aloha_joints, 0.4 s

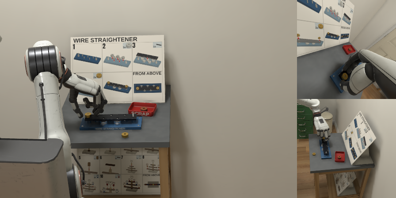R joints -18 23 93 -63 77 79, 673 69 60, 1 0 -100, 44 -90 0, 40, tips 21 36 176, 33 97 178, 9 97 177, -14 57 94, -30 55 84. Torso joints 362. Camera -1057 -428 994, 89 13 -45, 12 -99 -4
[-0.323, 0.399, 1.617, -1.096, 1.338, 1.387, 0.29, 0.021, 0.036, 0.176, 0.033, 0.097, 0.178, 0.009, 0.097, 0.177, -0.014, 0.057, 0.094, -0.030, 0.055, 0.084, 0.362]

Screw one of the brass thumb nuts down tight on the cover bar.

[-0.314, 0.360, 1.670, -1.081, 1.251, 1.348, 0.23, 0.021, 0.041, 0.176, 0.033, 0.092, 0.178, 0.009, 0.091, 0.177, -0.014, 0.057, 0.094, -0.030, 0.056, 0.084, 0.362]
